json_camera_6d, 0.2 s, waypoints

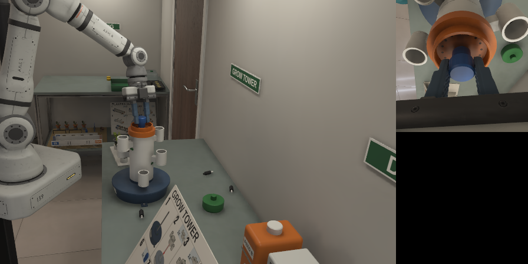R -204 -44 1250, 9 99 11, 85 -13 51, 30. Base. Camera 1509, 6 -93 -36
{"arm": {"position": [-0.204, -0.044, 1.250], "rotation": [-0.516, -0.049, 0.855, 0.852, -0.131, 0.507], "gripper": 0.030}, "base": [0.000, 0.000, 0.000]}

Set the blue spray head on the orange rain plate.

{"arm": {"position": [-0.202, -0.042, 1.253], "rotation": [-0.357, -0.075, 0.931, 0.933, -0.077, 0.351], "gripper": 0.025}, "base": [0.000, 0.000, 0.000]}
